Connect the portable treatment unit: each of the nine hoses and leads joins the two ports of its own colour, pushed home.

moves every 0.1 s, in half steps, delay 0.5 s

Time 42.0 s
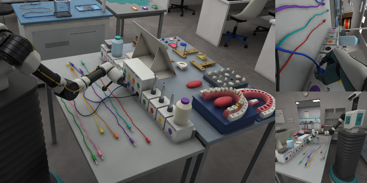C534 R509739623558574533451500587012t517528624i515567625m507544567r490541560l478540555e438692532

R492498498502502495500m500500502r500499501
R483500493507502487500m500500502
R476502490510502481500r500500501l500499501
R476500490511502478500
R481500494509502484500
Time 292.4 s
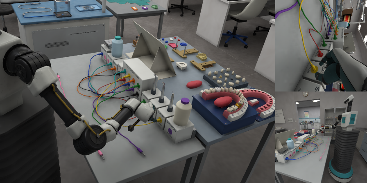C534 R549728531564571530457501590013t515527625i516567625m506543571r490541564l478539558e480681438

R485482472501540497500
R486488474499540498500
R485492476500540500500
R485494476500540500500
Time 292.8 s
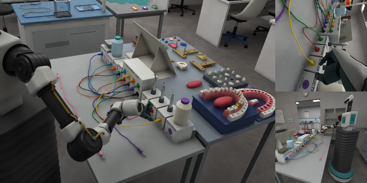C534 R544720524569571512482501598013t515527625i516567625m506543574r490541566l479539559e477676427

R487500475499540498500
R488504474499540498500
R488508474500538500500
R488512474498538501500
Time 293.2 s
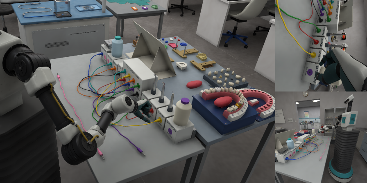C534 R541717517570571492511500599013t515527625i516567625m506543574r490541566l479539559e472678425

R488518474498538501500
R488522474499540498500
R489526472499540498500
R488534470500538500500
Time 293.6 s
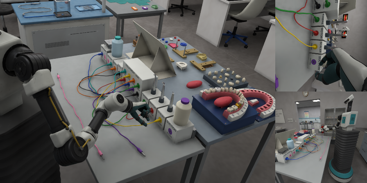C534 R538718510564571471541500591013t515527625i516567625m506543574r490541566l479539559e462690432

R490544469500534500500
R489552467499528498500
R490550473497518499500
R493542483
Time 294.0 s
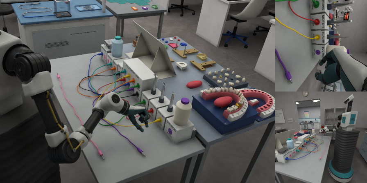C534 R536723503554571454565500576013t515527625i516567625m506543574r490541566l479539559e453699440

R496524493
hold
hold
hold
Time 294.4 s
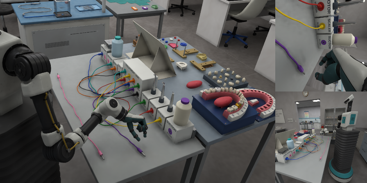C534 R534732497544571445578500562013t515527625i516567625m506543574r490541566l479539559e449701443

R498510501
R498524501503500501500
R496536502
R498538501
R498536501
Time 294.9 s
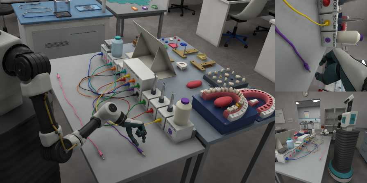C534 R533737495543570443579500561013t515527625i516567625m506543574r490541566l479539559e447702443

R498530501
R498522501
R498514501
R499506503
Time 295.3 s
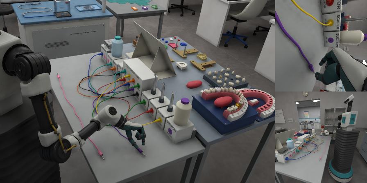C534 R533743495543571444579500561013t515527625i516567625m506543574r490541566l479539559e445703444

Ri499500501
hold
Rt502507500i500497501
Ri501495500
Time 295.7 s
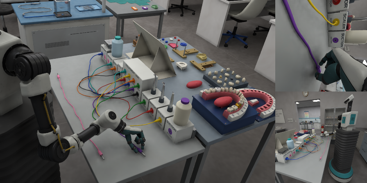C534 R533749495543571444579500561013t515527625i516567625m506543574r490541566l479539559e444704445

Rt501507500i501494500
Rt501507499i501492499
Rt501507499i501492499
Ri501492499
R496502497t501504499i501492498
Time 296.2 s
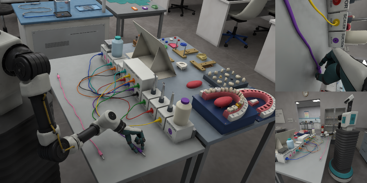C534 R533749495543571445579499561010t514529625i515565626m507543574r490541566l479539559e444704446

Rt502513495i503484494m500500498r500500498l500500498
Rt503521491i505476490m500500497r500500497
Rt503523490i505475489m500500497l501500497
Ri501475489m500500497r500500497
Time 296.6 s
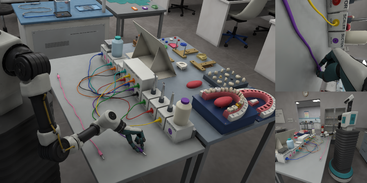C534 R533749495544571445579499561002t514536625i515562626m506543574r490541566l479539559e444704446

Rm500500497r500500497l501501498
Rm500500497l500500498
Rt506523491m500500497r500500497l500500498
hold
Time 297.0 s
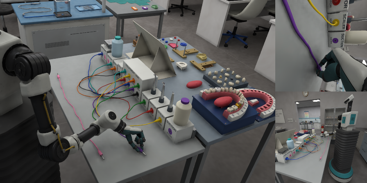C534 R533748495544570444579499561000t515537624i519560626m507543572r490541564l479540558e444704445

Rt505523491m500500497r500501497l500501498
R505496497496496502500
R516486496496490502500
R528476496495480503500t504520492i504479491m500501498r500501498l500501498
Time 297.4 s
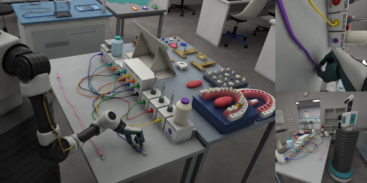C534 R533749495544571445579499561000t511536624i516559625m507543569r490541561l479540555e443704446

R537474501493472504500t502513496i502486495m500501498
R539476504491466505500t502510497i498490496r500501499
R534480509489464506500t505508498i493493497m500501499r500501499
R529482512489464506500i499489496
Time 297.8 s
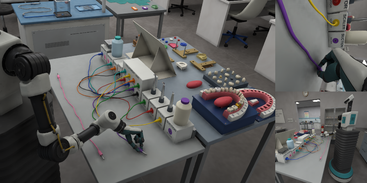C534 R533749495544571445579500562000t511537624i516559625m507543565r490541558l478541553e444703445

R526484515492464507500i500488496
R523484517492464507500
R519486519491464505500t501510497
R517488518491464505500
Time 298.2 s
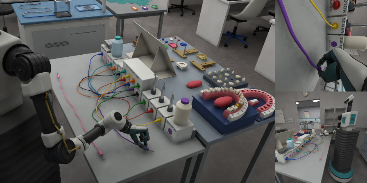C534 R542744495553570451564506577000t509537623i518559626m507544563r490542556l478542551e454698437

R517490518492464507500
R519490519494464506500t501511496i502486495
R521490518493462504500
R522488515492464502500t501510497i502487496
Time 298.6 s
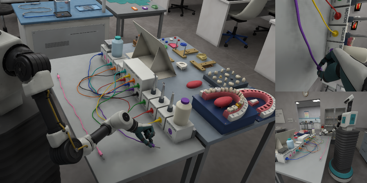C534 R548741498561569461541514590001t511536624i516560626m507545563r490543555l478542551e461692434

R523488513492464502500
R523488513491464500500
R519488515490462499500t502512496i502487495
R514490517492462498500t502511497i502488496
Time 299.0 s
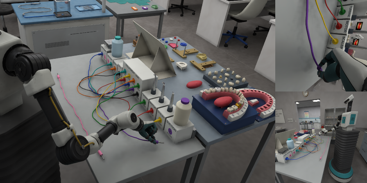C534 R551740502566569473519520596001t510536624i516560626m507545563r490543555l478542551e466688432

R507492521492464498500
R502496524494466497500
R497502524494470497500
R498506522494476497500
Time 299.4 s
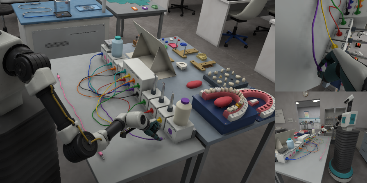C534 R556738505571569486493526596001t510536624i516559626m507545563r490543555l478542551e473682431

R502510520496484497500
R503508514499492498500
hold
hold
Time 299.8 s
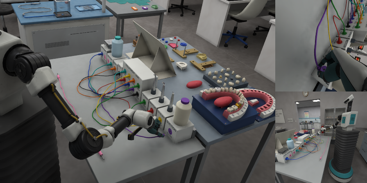C534 R559737510574567503467532589001t510536624i517559626m507545563r490543555l478542551e478680434

hold
hold
hold
R497496499
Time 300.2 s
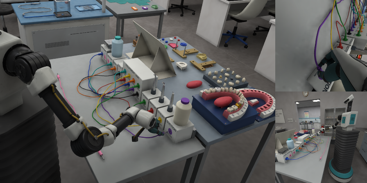C534 R559740514575566509459534585001t510536624i517559626m507545563r490543555l478542551e477682437

hold
hold
hold
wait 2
R497498504503506496500
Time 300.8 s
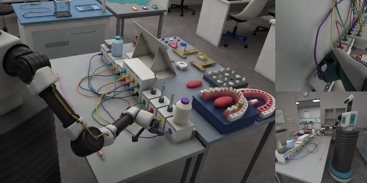C534 R559740514575566509459534585001t510536624i517559626m507545563r490543555l478542551e477682437

R498498505503512494500
R498500505504514491500
R500498504504512491500
hold
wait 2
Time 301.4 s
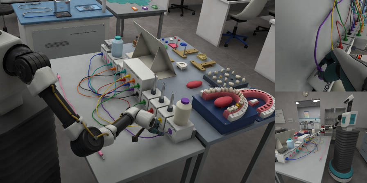C534 R559740514576565509461534585001t510536624i517559626m507545563r490543555l478542551e477683437

R504498503500504500500
R506496503500506500500
R507496505
R506496506
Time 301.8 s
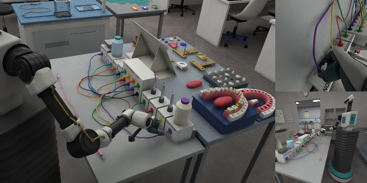C534 R560740515579561504470534589001t510536624i517559626m507545563r490543555l478542551e474686438

R503496505
R502498504
R504498503
R504496503
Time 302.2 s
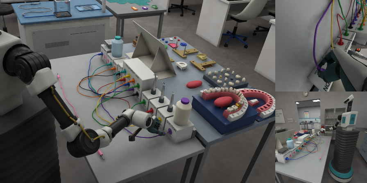C534 R561740515579561502472534590001t510536624i517559626m507545563r490543555l478542551e474687440

R505494504
R505496504
hold
hold
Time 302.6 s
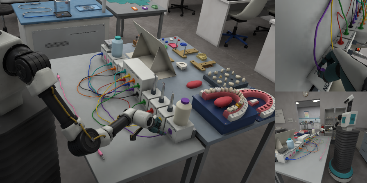C534 R562740515579561502472533590001t510536624i517559626m507545563r490543555l478542551e474687441

hold
R504496503498494501500
R509496504497488504500t503516495i502483494r499500500
R512494505497480506500t503517494i503481493
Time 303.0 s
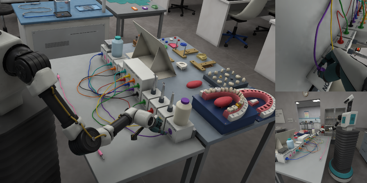C534 R563740516579561502472533590001t510536624i517559626m507545563r490543555l478542551e474688443

R513492507497476506500t503522491i503478490
R516492509497478506500t502526489i503475488
R516494512498484505500t501528487i501472486
R510498510500498500500t503530486i503468483
R501498506503512496500t504533483i505464479
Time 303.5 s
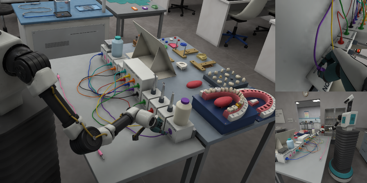C534 R564740516578562504468534588001t510536624i517559626m507545563r490543555l478542551e476687443

R496498505503520494500t504534482i505463477
R494498506503520494500t503527488i504470485
R494498506503512494500t502509497i501489496
Rt503498500i500502500
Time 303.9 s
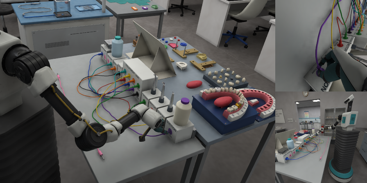C534 R566740517574566514454534582000t511538623i518559626m507545563r489543556l478542551e481683445

Rt503496500i500504500
Rt502495500i500505500
R498496501t504492501i499506500m500499505r500499504l501499504
Rt504494502i498504500m500499506l500499503
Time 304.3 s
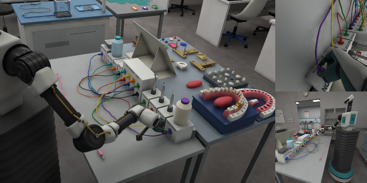C534 R566740517578563506466534588000t507538623i517558626m507545563r489543556l478542551e477687445

Rt504496501i498501500m500500506r500498506l501498506
Rm500500503r500499503l500500503
Rm500500502l500500503
Rm499500502r500500502l500500502
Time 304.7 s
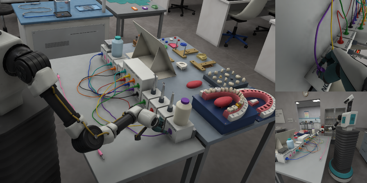C534 R566740518578562506467534588006t510533623i517563626m507545563r489543556l478542551e477687445

hold
Rm500500502r500500502
Rm500500502r500500502l501500501
R493498499499496498500m500500502r500500502
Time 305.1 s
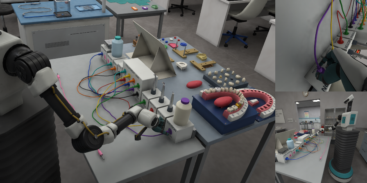C534 R566740518578562506467534588012t514528624i515566626m507544569r490541562l478540556e477687445

R485498492500488496500m500500502
R480496488502480495500r500500501l500499501
R479496486503478494500
R483496493503484494500m500500501
hold
R496496502l501500500
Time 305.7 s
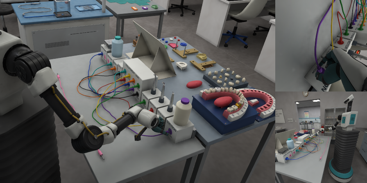C534 R565740517579561507465534587012t514528624i515566626m506544573r490540565l479540559e477687445

hold
Rt501504501i501493500
hold
Rt500505500
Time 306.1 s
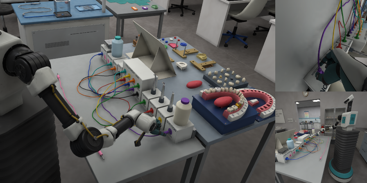C534 R562740516580558519456534583012t515528624i515566626m506544574r490540566l478539560e477683437

Rt500504499i500496499
R501498502t500510497i501489497m500500498r500500499l500500498
R505498504t500504499i500495499m500499500r501500500l500500499
R507496505t501512496i502488495m500500498r500500498l500501498
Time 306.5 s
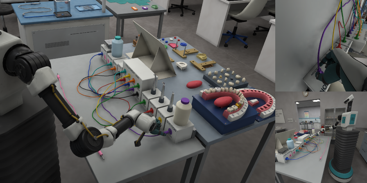C534 R562740516580558518456534583008t515530625i516562626m506544574r490540566l479539560e477683437

R507492505t502522491i504479490m500500497r500500497l501500497
R510492506t503525489i505475487m500500497l501501497
R514492508i505476488m500500497r500500497
R517492511m500500497r500500497l500500498
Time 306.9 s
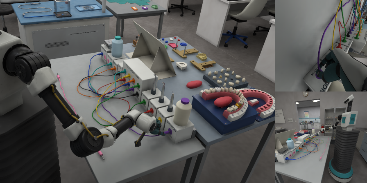C534 R562740516579558518456534583000t515536624i516555625m506544573r490540565l479539559e477683437

R522490511m500500497l500500498
R526490513t502523490m500500497r500500497l500500498
R529490516t502522491i504478489m500500497l500501498
R528492514t502521492i504479490m500500497r500501497l500501498
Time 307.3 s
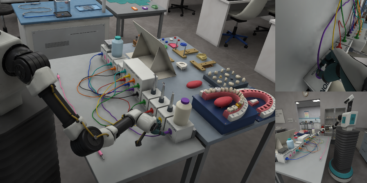C534 R562740516579558518456534583000t516538623i517554624m506544571r490540562l479540556e477683438

R524492514t502520492m500500497l500501498
R522490511t501519492i503480491
Ri503481491m500501498r500501499l500501499
Rt501518493i503481492
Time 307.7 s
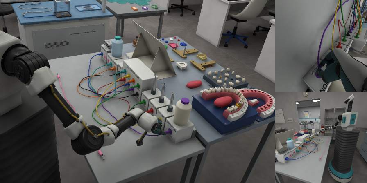C534 R564740517579559518455534583000t516538623i517554624m507544567r490540559l479540554e478683440

Rr499502499
R522490511
hold
R519490510t501518493i503483492
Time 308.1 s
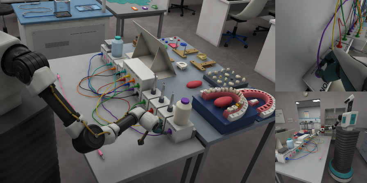C534 R565740517578559518455534583000t516538623i517554624m507544563r490541557l478541551e479684443

R513492507t501517494i503483493
R504496503t500516494i501483493
R492500498
R489500497t499513495i497484493m500500501r500500501l500500501
Rt501505498i501494497m500498503r501498503
Rt501496501i500504500m500500506r500499505l501499504
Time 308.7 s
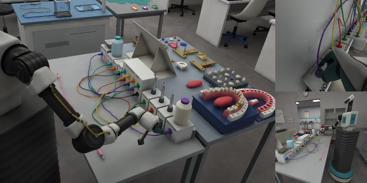C534 R565739518579559518456534583000t519538623i523554625m507545563r490543556l478542551e479684443

Rt501492501i499508500m500499507r500499505l501498505
Rt501492501i499509500r500499504
Ri499506500m500500502r500500502
R498498501t500499500i500502500m500500502r500500502l500500502
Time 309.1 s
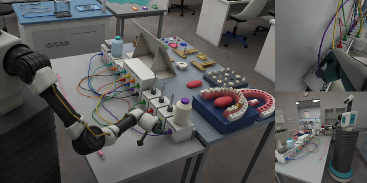C534 R565740517579558518456534583000t514538623i516555625m507545563r490543556l478542551e478683440

Rm500500502r500500502
R492486502501502502500t500498500i500502500r500500502l500500502
R481468506502510504500m499500502r500500502
R466454509504518503500
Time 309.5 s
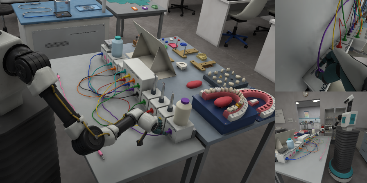C534 R564740517580558518456534583008t515530624i515563625m507543571r490541562l478540556e478683440

R454450511507528505500r500499501l501499501
R447456508507534505500t500499500m500500501
R444468498507538505500
R445480487506540503500
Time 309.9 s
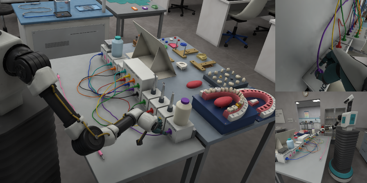C534 R563738517579558518457533584010t515529624i516565625m507543572r490541565l478540558e478683439

R447490479508540502500
R448496471507540501500
R448502462506540499500
R450506454505540497500
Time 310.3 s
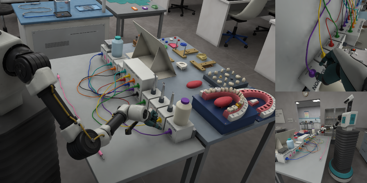C534 R554730518579561504474529592012t515527624i516566625m506543574r490540566l479539560e475683434

R452512449504538495500
R452514446504538495500
R453514448505540497500
R454514450507540496500
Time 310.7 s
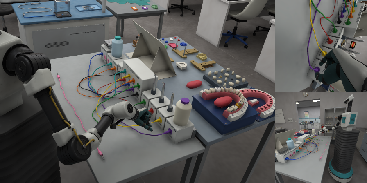C534 R542728511576562482504523597013t515527624i515566625m506543574r490540566l479539560e464688429

R456514453510538497500
R457512455512538498500
R458510457512538498500
R457508459512536498500
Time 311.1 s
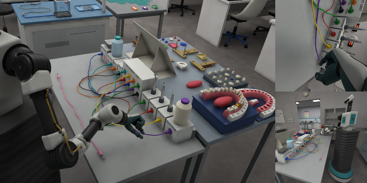C534 R533731500572561467528519594013t515527624i515566625m506543574r490540566l479539560e456690426

R457506459512536498500
R458502457512538500500
R456500453512538500500
R456500453509536500500
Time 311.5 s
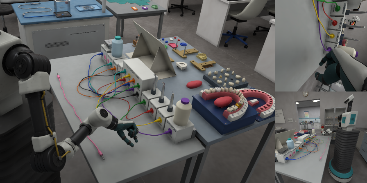C534 R523734488560564452556510582013t515527624i515566625m506543574r490540566l479539560e443693423

R458500452506534499500
R464500458504528498500
R471502468502522499500
R482502480500514500500
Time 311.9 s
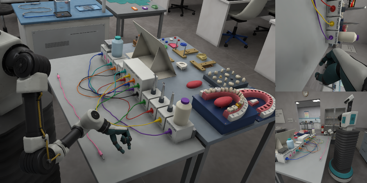C534 R515735479548568445573504568013t515527624i515566625m506543574r490540566l479539560e436693421

hold
hold
R499498503
hold
